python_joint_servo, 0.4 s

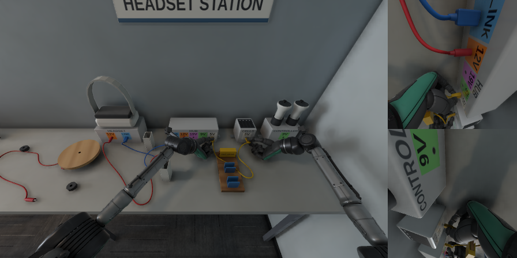R joints 26 32 -7 75 78 -68 114, 600 -256 38, 57 82 -4, -2 -4 -100, 0, tips 16 36 124, 17 55 126, 7 44 67, -10 41 61, -22 40 54. L joints 35 9 -39 80 41 -49 160, 602 -81 43, 62 -79 -4, 4 -1 100, 0, tips 14 -41 123, 16 -58 126, 6 -45 62, -10 -43 56, -22 -42 51. Torso joints 261. Base. Head 0 35. Camera 135 0 522, 75 0 -66, 0 -100 0
right.servo_j([0.448, 0.566, -0.118, 1.315, 1.354, -1.188, 1.996])
right.gripper.move(0.000)
right.move_thumb(0.016, 0.036, 0.124)
right.move_index(0.017, 0.055, 0.126)
right.move_middle(0.007, 0.044, 0.067)
right.move_ring(-0.010, 0.041, 0.061)
right.move_little(-0.022, 0.040, 0.054)
left.servo_j([0.617, 0.156, -0.689, 1.396, 0.722, -0.858, 2.797])
left.gripper.move(0.000)
left.move_thumb(0.014, -0.041, 0.123)
left.move_index(0.016, -0.058, 0.126)
left.move_middle(0.006, -0.045, 0.062)
left.move_ring(-0.010, -0.043, 0.056)
left.move_little(-0.022, -0.042, 0.051)
torso.move(0.261)
base.move(0.000, 0.000, 0.000)
head.move(0.001, 0.612)

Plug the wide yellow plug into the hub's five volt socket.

right.servo_j([0.451, 0.564, -0.119, 1.314, 1.352, -1.187, 1.997])
right.move_thumb(0.018, 0.042, 0.122)
right.move_index(0.017, 0.049, 0.124)
right.move_ring(-0.010, 0.042, 0.060)
left.servo_j([0.615, 0.158, -0.688, 1.401, 0.720, -0.856, 2.797])
left.move_thumb(0.015, -0.067, 0.109)
left.move_index(0.022, -0.027, 0.110)
left.move_middle(0.006, -0.045, 0.063)
